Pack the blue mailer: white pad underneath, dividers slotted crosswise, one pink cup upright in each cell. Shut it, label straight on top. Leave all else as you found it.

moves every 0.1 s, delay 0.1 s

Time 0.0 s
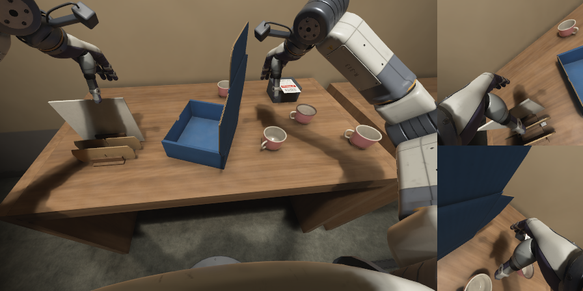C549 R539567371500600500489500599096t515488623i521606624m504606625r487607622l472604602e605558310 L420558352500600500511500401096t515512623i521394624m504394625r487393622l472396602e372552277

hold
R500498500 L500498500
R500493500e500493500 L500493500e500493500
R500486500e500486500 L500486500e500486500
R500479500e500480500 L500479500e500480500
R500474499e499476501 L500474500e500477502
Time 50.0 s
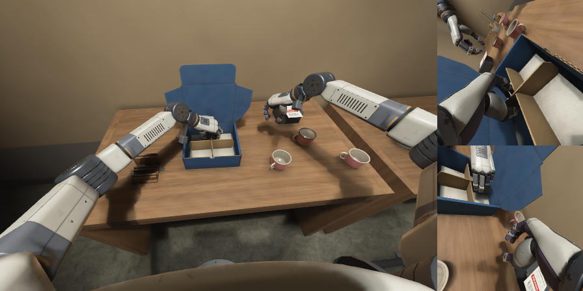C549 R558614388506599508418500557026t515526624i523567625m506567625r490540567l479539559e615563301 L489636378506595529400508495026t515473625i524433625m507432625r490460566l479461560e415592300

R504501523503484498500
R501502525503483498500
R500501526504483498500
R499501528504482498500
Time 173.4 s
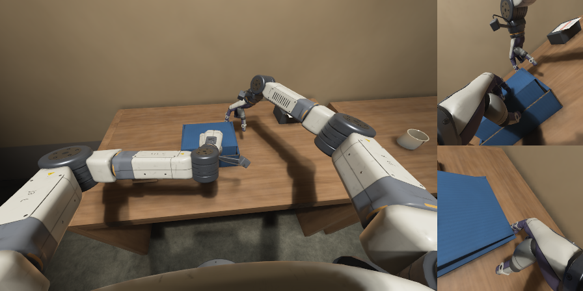C549 R517627392498595469430520568082t515502625i524603625m506596625r490540566l479539559e576573321 L496620348503593538494538408034t515487624i515420625m507456575r490460566l478461560e410584301

R518475514508501504500t500509500i500501500m500488500 L501512497491500501500
R537489511517503508500t499504500m500488500 L501514497492500501500
R554507504525505512500t500505500m500495500 L501516498
R567517497530508513500m500496499e578527445 L501514499498500500500e500503498
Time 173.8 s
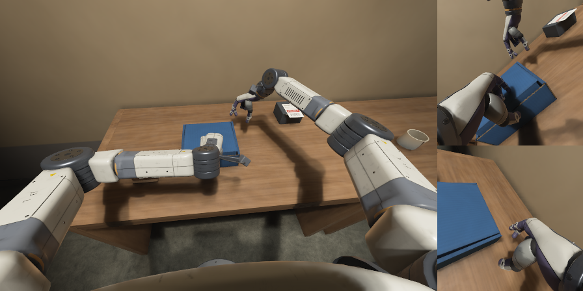C549 R530623397487599490432498573068t515510625i524603625m506583626r490540566l479539559e593576314 L497626347502596528493528404034t515487624i515420625m507456575r490460566l478461560e411586301

R569515495531511513500m500497500e569523439 L501511499
R567511493529515513500t500502500e557518438 Li501502501
R567508491528518513500i500499500r500500499e547513439 L499503499
R567503489526521512500t500500499i500498500e539503444 L500494500
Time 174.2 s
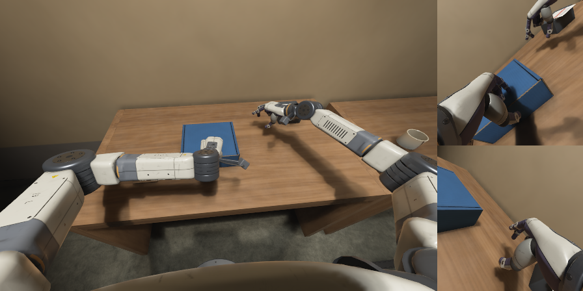C549 R556627397472590534450456575063t515513625i524602626m506580625r490540566l479539559e617584290 L496628347502596528493528404034t515487624i515420626m507456575r490460566l478461560e410587301

R568500488525523511500t500501500i500490500e533491454 L499485500
R566497487525524509500e525490462 L495472500500501500500i500500499
R563497487525524507500i500495498 L487464499499503500500i500498499
R559501492523524505500i500493499r500500501 L469466497497506501500
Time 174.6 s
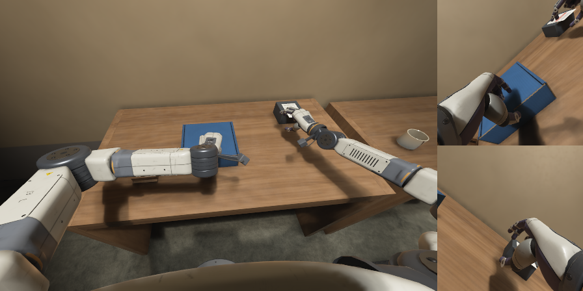C549 R584625393479568570482427565057t515514625i523591626m506580626r490540566l479539559e628581273 L494619346503596527492528404033t515487624i516421625m507456575r490460566l478461560e407582301

R547505498519519503500i500489500 L451476494495509501500e445474477
R528511506512512501500t500503499i500499500m500498499r500499500 L439483493494510501500e436471465
R510514512t500500499i500498500m501500500r500500499 L437485493493511501500
R500512511t500502500i500498500m500499500 L438484493493512501500
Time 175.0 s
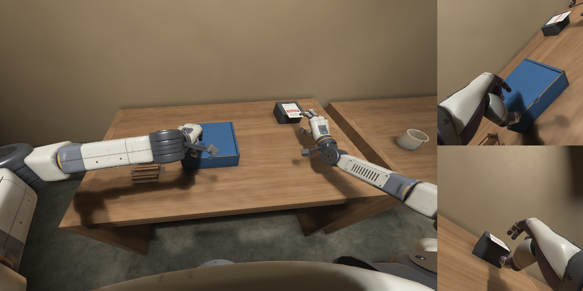C549 R597628395492553584494415553052t515515624i523586626m506579625r490540566l479539559e626587272 L472610343504598519478520404034t515487624i516420625m507456575r490460566l478461560e384571289

Rt500498500i500495500m500501500r500501500 L439484492494512502500
Rr500500501 L439484491494511502500
L438485492494511502500
L439485493494511502500
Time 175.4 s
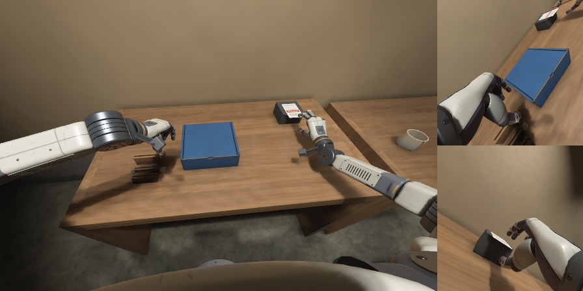C549 R597629397492553584494415553052t515514624i523581626m506580625r490540566l479539559e624588274 L447604339504599510463511408034t515487624i516420625m507456575r490460566l478461560e366562267

L440485493494512503500
L442486493494511503500
L447487492495510503500
L459490494496508502500
